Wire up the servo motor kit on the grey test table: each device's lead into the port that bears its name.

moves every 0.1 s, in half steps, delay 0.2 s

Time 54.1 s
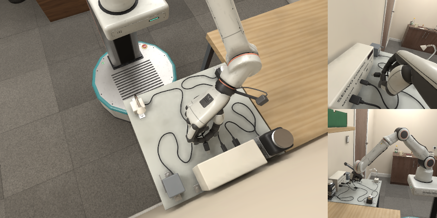C568 R535676292515590459406500465000t525565654i525585657m509564589r486561580l468559573e499553391

hold
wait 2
R477488513500502500500
R453480522502502501500
R435488512502502501500
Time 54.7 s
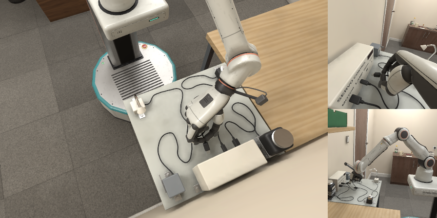C568 R535675293516590459406500465000t525565654i525585657m509564589r486561580l468559573e498552392

R427506491501504503500
R426518482
R429518481502502501500
R435518485502504501500
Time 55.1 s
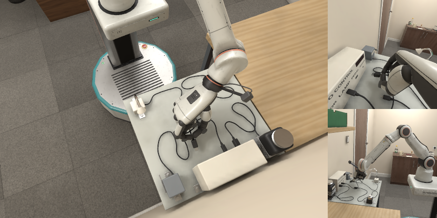C568 R521675293514590459406499467000t525565654i525585657m509564589r486561580l468559572e492548392

R447522487502504501500
R466530493
R484532497499502502500
R494528500
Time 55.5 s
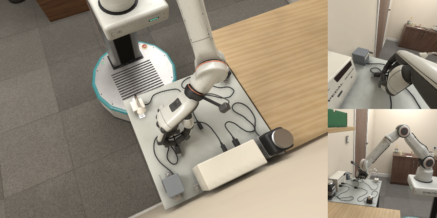C568 R509679290513591460405500468000t525565654i525585657m509564589r486561580l468559572e489548389

R500518500
R499508502
R497502501502500501500
R497500501
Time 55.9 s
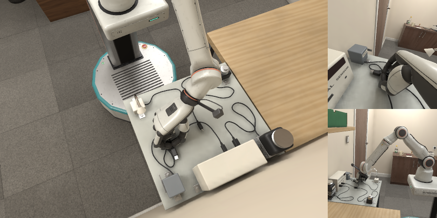C568 R508685290512591460405499469000t524565654i525585656m509564589r486561580l468559572e490552386

hold
hold
Rt501501497i501495497m500500503r500499502l501499502
Rt500488500i500501499m500498510r501495505l501499503
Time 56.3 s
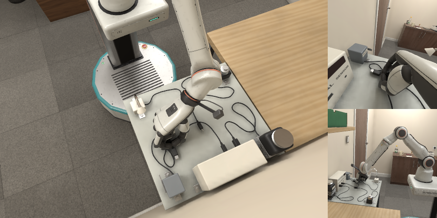C568 R507685290512591461405499469000t524565654i525585656m509564589r486561580l468559572e490552386

Rt500480500i499505500m499499510r500497512l501497510
Rt500480502i499507502r500498510
Rt500488501i499506502m500500503r500500507
Ri500504501m500500503r500500503l501500502
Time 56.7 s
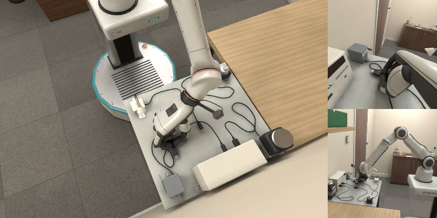C568 R507686290512591461405499469003t525550654i525587656m509562599r486557588l469556579e490552386

Rt500499500m500500503r500500502l501500502
Ri500502500m500500503
Ri499501500m500500503
Ri499500500m500500503
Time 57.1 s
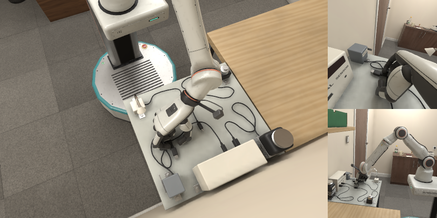C568 R507686290512591461405499469013t525543655i525591657m509562602r486557593l470556583e490552386

hold
Ri500499500
hold
Ri500498500
R497496501t500502500i500497500
R499484502t500501499i500498499
R499470502t500504498i501496498m500500498r500500498l500500498
R497462508500502500500t500499500i500499500m499500500r499500500l500499500
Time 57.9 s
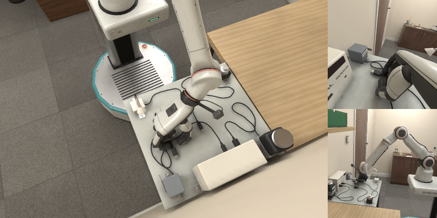C568 R507685290512591461405499469011t525544655i524590657m509562605r486557594l470556584e490551386

R493462515t500502499i500497499m500500499r500500499l500500499
R490472524t500504498i501494498m500500496r500501496l501501497
R487486532t500499500i500499500m500500501r500500501l501500501
R490496530t500502500i500498500m500500501r500500501l501500501
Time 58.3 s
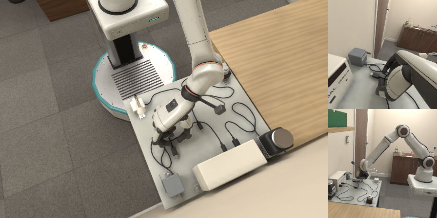C568 R507678291511591461405499470009t525545654i525589656m508562604r486557593l469555584e488547389

R492500525t500499502i500502502m500501504r500500503l500499503
Rt500502500i500498499m500501501r500500499l500500501
R497498503t500499501i500501501m500501501r500500501
hold
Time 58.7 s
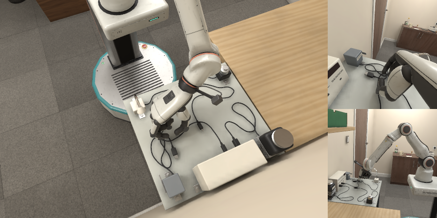C568 R505677297511591461405499470006t525547654i525587656m509561604r486557593l470556584e487544393

Rm500500501r500500501
R499498502
hold
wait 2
R501508479497500508500t500497500i499502499
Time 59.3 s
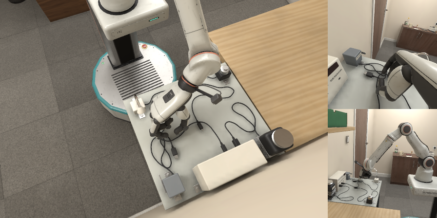C568 R505677298511591461405499470008t525546655i525588657m509562606r486557594l470556585e487543393

R503516459495500515500
R505522453494500517500
R502520463494500511500i500501500
R499520477496498505500
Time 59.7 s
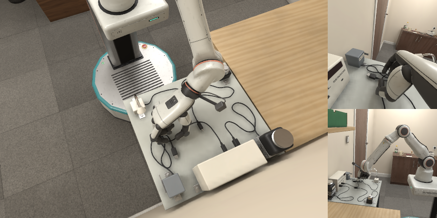C568 R505680290503591459405490470011t524543655i525589656m509562606r486557594l470556585e491550387

R497520489
R499518497498500499500
R500514500
R497506508
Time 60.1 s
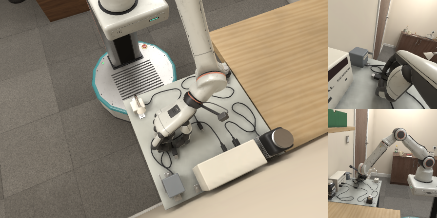C568 R505685287501591458406487470012t524543655i525590656m509562606r486557594l470556585e493555384

R494502513
R493500515
R495500515
R495502509502500494500
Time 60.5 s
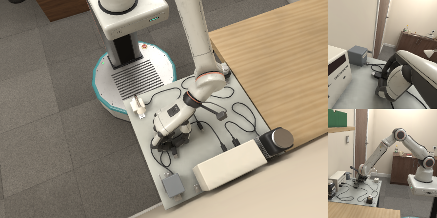C568 R505685289502590457406487470011t525543654i525590656m509562606r486557594l470556585e493555384

R497504503504500487500t498499501i499500501
R496504501505500485500
R497504501505500485500
hold
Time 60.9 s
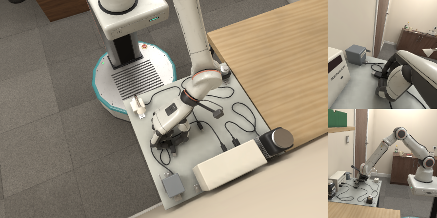C568 R505686290508591459405495470011t524543655i525589656m509562606r486557594l470556585e491552385

Ri499502501
R499504502501500498500t501500500
hold
R497504501i499502502
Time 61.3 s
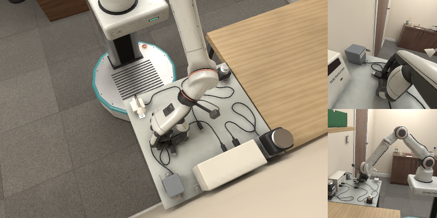C568 R505686290511591460405499469012t524543655i525589656m509562606r486557594l470556585e489551385

hold
hold
Ri499503502
hold
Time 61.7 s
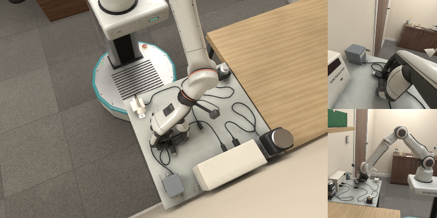C568 R505686290511591460405499469012t524543655i525589656m509562606r486557594l470556585e489551385

hold
R494504511
R492504516i499503503
R493504515
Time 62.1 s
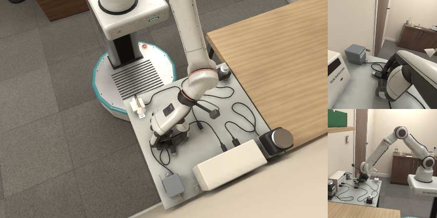C568 R505686290511591460405499469012t524543655i525589656m509562606r486557594l470556585e489551385

Ri499503502
hold
hold
Rt500506499i500495500
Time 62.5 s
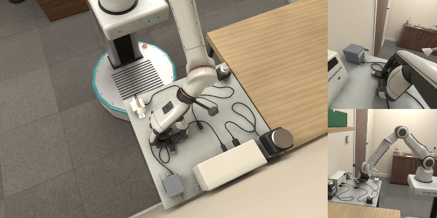C568 R504686292512591460405499469012t524543655i525590657m509562606r486557594l470556585e489550386

hold
Rt500505500i501495500
Ri500501500
Rt500502500
Rt500502500
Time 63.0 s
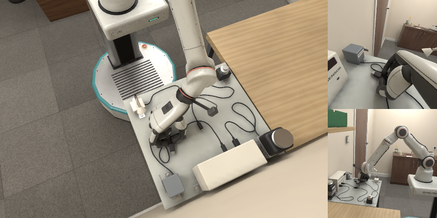C568 R504686292512591460405499469004t524548655i526586656m509562606r486557594l470556585e489550386

Rt500503500
Rt500504500
hold
Rt500503500
Rt500503500
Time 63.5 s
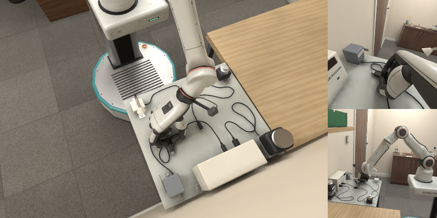C568 R504686292512591460405499469001t525552655i526587656m509562606r486557594l470556585e489550386

hold
Rt500503500
Rt500500499i500499500m500500499
Rt500503497i500495499m500500496r500500497l500500497
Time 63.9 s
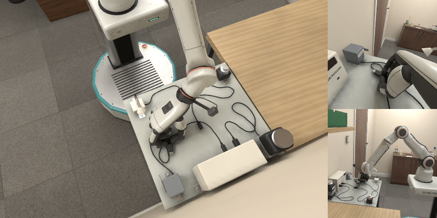C568 R504686292512591460405499469000t525555655i525587656m509562606r486557594l470556585e489550386

Rt501507495i501492497m500499495r500500496l501500496
Ri501492497m500500495r500500496l501501496
Rm500500495r500500496l501501496
Rt500502500i500498500m500500496r500500496l501501496
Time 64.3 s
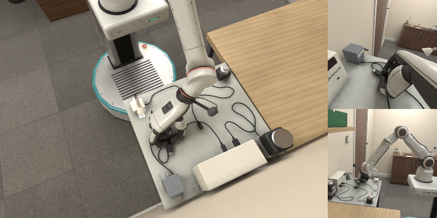C568 R504686292512591460405499469000t525558652i526583654m509561601r486557591l470556582e489550386

Rt500499501i500501501m500500496r500501496
Rm500501497r500501497l500501498
R499498502i500500501m500501499r499502499
R499488502t500501500m500500501l500500501
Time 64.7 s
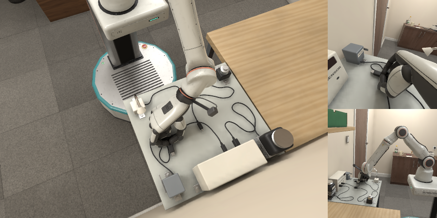C568 R504686292512591460405499469000t525559653i526582654m509562596r486557586l470557577e489550386

R500476500
R500460500t500502500i500498500m499500500l501500500
R504450501t500502499m500501497r500501497l500501497
R522450505500498500500t499499502i499500502m500500510r500498508l500498507
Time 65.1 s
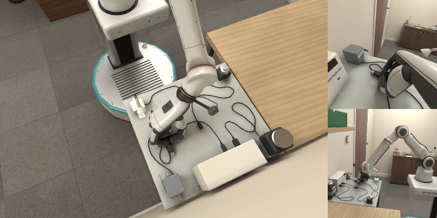C568 R504683292512591460405499469000t525559653i526582655m509562596r486559586l470557578e488548388

R527464507t499501502i500497502
R516484503t499500502m500500509
Ri501495500l501500502
Ri500494499
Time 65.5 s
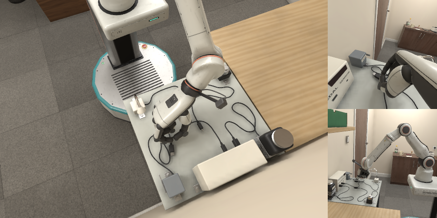C568 R508674293512591460405499469000t524560654i526580657m509562605r486557593l469555584e487545392

Rt501503499i501496498m500500499r500500499l501500499
Rt501505498i501495497m500499495r500500496l501500496
Rt501503498i501498498
Rt500502499i500498499m500500495r500500496l501501496
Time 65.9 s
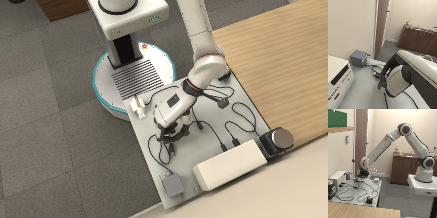C568 R508674293512591460405499469000t524560655i526577657m509562604r486557593l470555584e487545392

Rm500500496r500501497l500501497
Ri500498499m500501497r500501497
Rt500501499r500502498
Ri500499499
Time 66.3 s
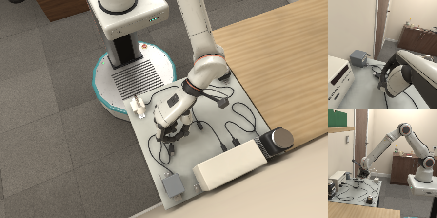C568 R508674293512591460405499469000t524560655i526577657m509562599r486557588l470556579e487545392

R499494502l501501499
R499482502
R509474503
R530476504500498500500
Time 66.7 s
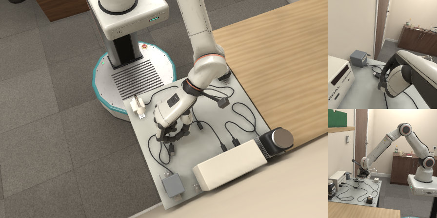C568 R508673293512591460405499469000t524560654i526578657m509562597r486559586l470557578e487544392

R551484506499494502500
R563490508501490503500
R569496508501488503500
R565498507499486502500
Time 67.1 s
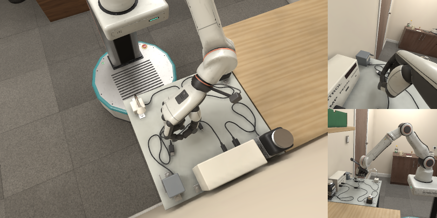C568 R519669294513591461406498465000t524560654i526578657m509562597r486559586l470557578e490544394

R556504502499488502500
R542510493499490502500
R526518485500492500500
R513518485
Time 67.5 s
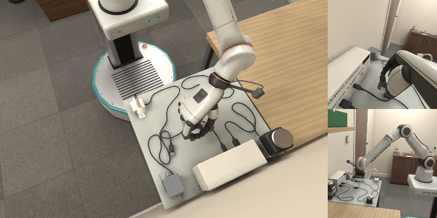C568 R531670294513592462410495457000t524560654i526578657m509562597r486559586l470557578e496549394

R504514489
hold
hold
hold
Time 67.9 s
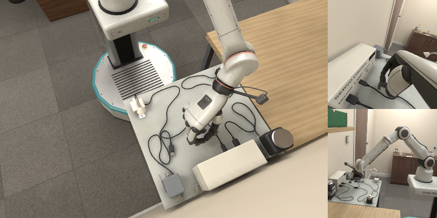C568 R534674291514592463411496455000t524560654i526578657m509562597r486559586l470557578e497551392

hold
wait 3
R481498506500508500500t500500499i500499499l501500501
R460498512499514497500t500494500i500504500m500500503r500500503l500499502
R441498518499520497500t500488501i499509500m500500507r500497505l501498506
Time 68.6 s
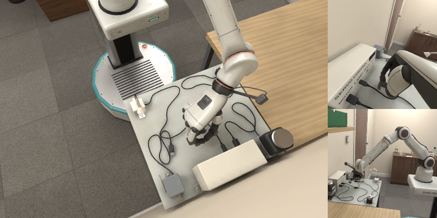C568 R534674291515592463411496455000t524560654i526578657m509562597r486559586l470557578e497551392

R432500522501524498500t500487501i499510500m500500508r500497505l500499506
R429500523501524498500m500499505r500499504l500499503
R429502523501524498500m500500502l500500502
R436506521501524498500r500501502
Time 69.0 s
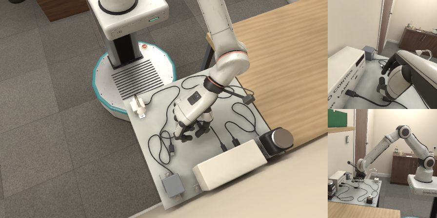C568 R521674295510591460405498470006t524547655i525587657m509562604r486556591l470556584e493548393

R446510516501520498500
R458514513502516501500t501501500
R470512509502512501500
R484506505t500501500
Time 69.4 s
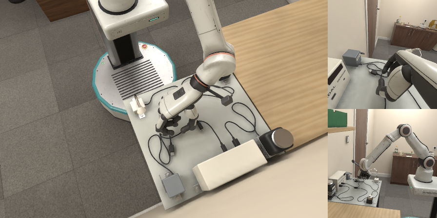C568 R509675299506591459401499484009t524545655i525588656m509562605r486557594l470556585e490546392

hold
hold
hold
hold
